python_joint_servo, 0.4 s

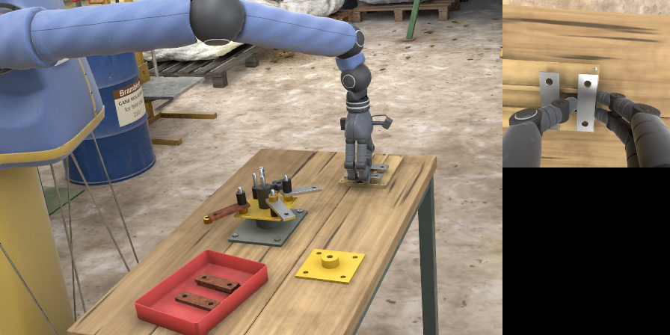R joints 95 9 -116 69 -68 13 -103, 907 5 34, 0 0 -100, -27 -96 0, 26, tips 0 -25 176, 15 24 177, -15 24 177. Torso joints 729. Base. Camera 975 -1810 816, -18 91 -37, 98 15 -12
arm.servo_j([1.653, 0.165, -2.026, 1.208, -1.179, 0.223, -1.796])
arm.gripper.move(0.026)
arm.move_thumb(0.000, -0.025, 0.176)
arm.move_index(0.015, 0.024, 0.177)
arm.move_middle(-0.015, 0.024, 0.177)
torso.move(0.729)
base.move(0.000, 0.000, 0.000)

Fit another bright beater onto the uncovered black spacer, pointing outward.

arm.servo_j([1.669, 0.171, -2.019, 1.222, -1.192, 0.229, -1.792])
arm.gripper.move(0.009)
arm.move_thumb(0.000, -0.005, 0.169)
arm.move_index(0.015, 0.007, 0.172)
arm.move_middle(-0.015, 0.007, 0.172)
